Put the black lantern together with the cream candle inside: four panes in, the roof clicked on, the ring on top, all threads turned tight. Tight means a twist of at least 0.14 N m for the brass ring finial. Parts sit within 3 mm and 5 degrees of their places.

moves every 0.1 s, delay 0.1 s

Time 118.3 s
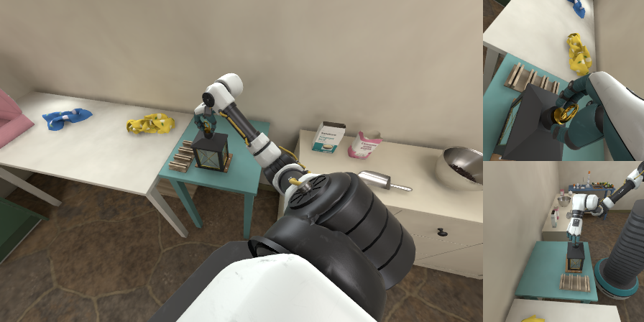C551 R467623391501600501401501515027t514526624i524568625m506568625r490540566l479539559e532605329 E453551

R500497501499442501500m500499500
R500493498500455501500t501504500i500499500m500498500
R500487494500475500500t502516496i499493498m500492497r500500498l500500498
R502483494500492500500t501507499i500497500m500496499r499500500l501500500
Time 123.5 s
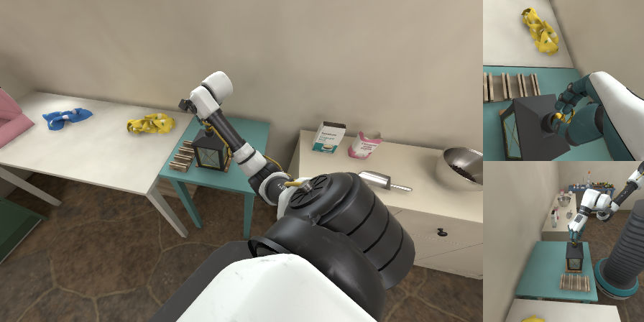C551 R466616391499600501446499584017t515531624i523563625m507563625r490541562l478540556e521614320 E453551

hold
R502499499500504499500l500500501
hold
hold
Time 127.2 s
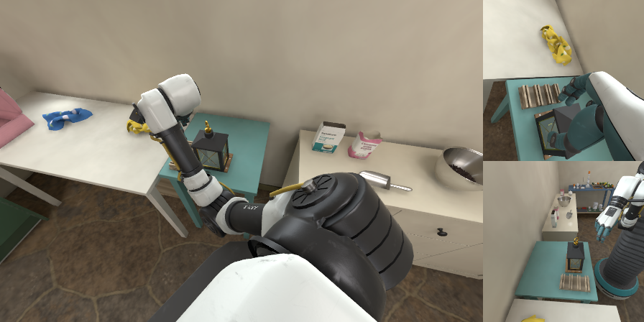C551 R451603361500600500442500581050t515515624i523580625m506580625r490540566l479539560e489615299 E453551

hold
hold
hold
hold
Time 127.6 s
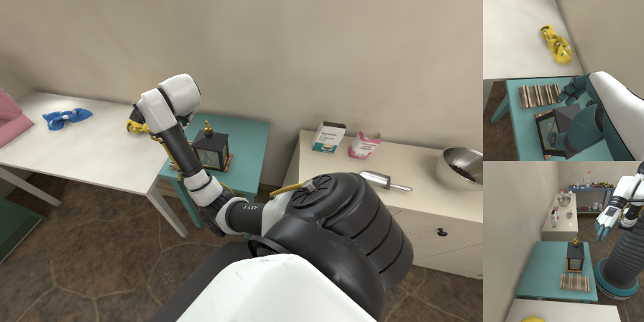C551 R451603361500600500442500581050t515515624i523580625m506580625r490540566l479539560e489615299 E453551

done
